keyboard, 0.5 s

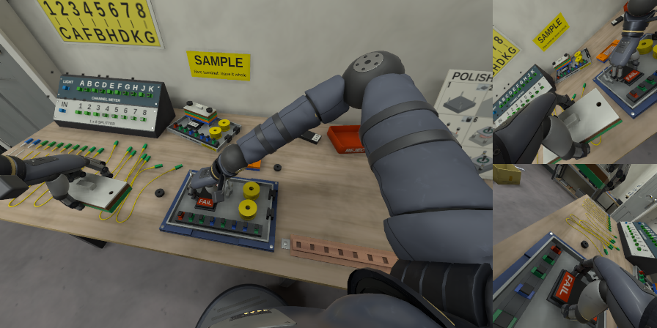R -133 510 307, 0 100 0, -98 0 18, 55, tips 15 11 124, 24 82 125, 6 82 125, -10 40 58, -21 40 53. L -374 358 234, 0 100 0, -26 0 -97, 65, tips 16 -6 125, 24 -86 126, 6 -86 126, -10 -43 56, -22 -42 51. Base. Head -15 48. Camera 1331, 0 74 67, 100 0 0

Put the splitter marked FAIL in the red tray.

R> r49 x15 ring -1 2 -1 little 0 1 -2 L> x15
